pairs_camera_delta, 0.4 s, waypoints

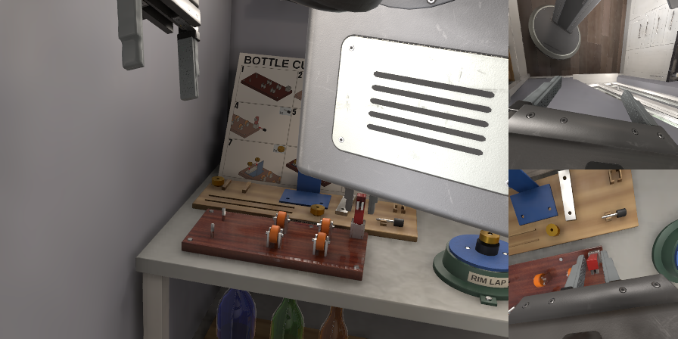R 189 62 1054, 2 78 62, 97 13 -20, 28. L -99 -104 646, 7 98 -19, -36 -15 -92, 110. Camera 1358, 5 -93 -35

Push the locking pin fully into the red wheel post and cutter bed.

R: position x=+4 y=-38 z=-15 rotation rx=-1.3 ry=-7.3 rz=-3.3 | L: position x=+0 y=+0 z=+0
